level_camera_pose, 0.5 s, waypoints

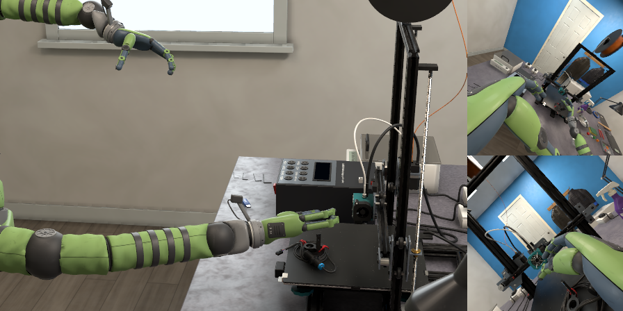R 180 791 1643, 66 14 74, 75 -25 -62, 32, tips 17 43 146, 23 90 144, 6 90 143. L -239 509 1951, 23 48 -85, -93 -14 -33, 118, tips 15 27 141, 23 -110 144, 6 -110 144. Camera 1732, -1 36 93, 100 1 0
R545698661566514574575475438032t500500500i500500500m500500500 L440627738523548415407486467118t500500500i500500500m500500500

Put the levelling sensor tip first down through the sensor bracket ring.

R542698649557555561582452468032m500499500
